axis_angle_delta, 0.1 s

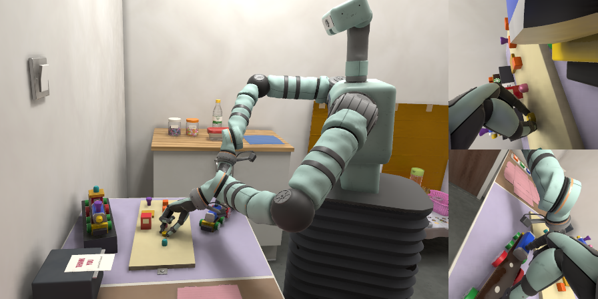R 398 146 61, 0 -1 -100, 11 99 -1, 62, tips 13 -11 103, 13 90 103, 6 36 62. L 508 344 24, 27 65 -71, -93 36 -3, 4, tips 13 -27 105, 14 -51 106, 5 -37 59. Base. Camera 145 1145 517, 24 -93 -27, -96 -26 5

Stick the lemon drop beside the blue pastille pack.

right position: 0.0 -0.1 -0.3; rotation: -0.99 0.12 -0.04 0.9; gripper: 5.9; thumb: 0.0 0.0 0.0; index: 0.1 -0.5 0.2; middle: 0.0 0.1 -0.1
left position: 0.3 -0.1 0.1; gripper: 0.0; thumb: 0.1 -0.6 -0.1; index: 0.1 0.8 -0.2; middle: 0.0 0.0 -0.2
base: 0.0 0.0 0.0
